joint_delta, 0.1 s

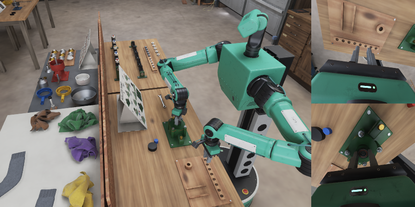R joints 71 17 -85 111 72 -97 133, 449 19 108, 1 -1 -100, -66 -75 0, 31. L joints 112 78 -122 132 -94 79 -123, 402 357 157, -1 0 -100, 5 -100 0, 24. Torso joints 692. Base. Camera 818 1016 1083, -17 -76 -62, -98 22 1

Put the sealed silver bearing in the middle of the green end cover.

R499500499501500500501511 B500500500
